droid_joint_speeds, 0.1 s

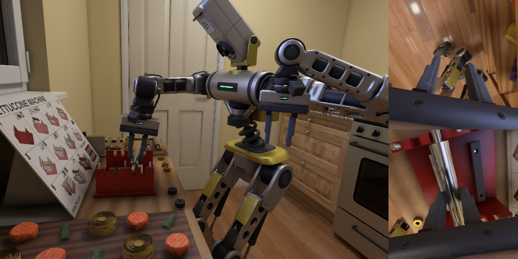R joints 87 5 -87 78 -102 93 4, 482 27 97, 13 -6 -99, 92 -37 14, 23. L joints 120 100 -91 142 -70 111 -94, 220 340 197, 0 0 -100, 64 -77 0, 40. Torso joints 338. Base. Camera 709 703 341, -53 -82 -22, -84 54 5

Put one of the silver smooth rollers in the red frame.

[-0.09, 0.01, -0.07, -0.01, -0.07, -0.10, 0.00, 1.00, 0.00, 0.00, 0.00, 0.00, 0.00, 0.00, 0.00, 0.64, 0.000, 0.000, 0.000, 0.00]
